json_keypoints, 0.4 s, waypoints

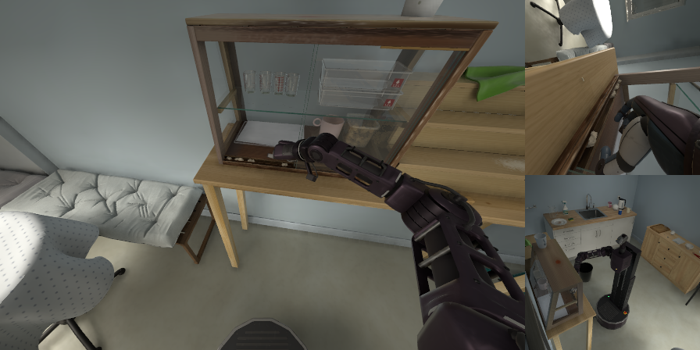R 627 -73 1045, 64 -5 -77, 17 98 8, 28, tips 13 11 92, 13 66 92, 5 37 62, -9 34 56, -18 33 50. Base. Head 0 45. Camera 133 -3 1456, 71 0 -71, 0 -100 0
{"arm": {"points": [550.0, -66.7, 1137.5, 622.5, -96.4, 1043.5, 630.7, -49.5, 1047.2], "thumb": [13.1, 11.2, 91.6], "index": [13.5, 66.0, 91.9], "middle": [5.5, 36.9, 62.2], "ring": [-8.5, 34.0, 55.5], "little": [-18.0, 32.7, 50.2]}, "base": [0.0, 0.0, 0.000], "head": [-0.001, 0.784]}

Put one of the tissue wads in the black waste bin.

{"arm": {"points": [552.7, -71.7, 1133.1, 625.6, -92.1, 1039.6, 629.1, -72.5, 1040.1], "thumb": [15.2, 35.5, 83.4], "index": [16.9, 44.1, 82.3], "middle": [5.5, 36.9, 59.2], "ring": [-8.5, 34.0, 52.5], "little": [-18.0, 32.7, 48.7]}, "base": [0.0, -0.6, -0.001], "head": [-0.007, 0.785]}
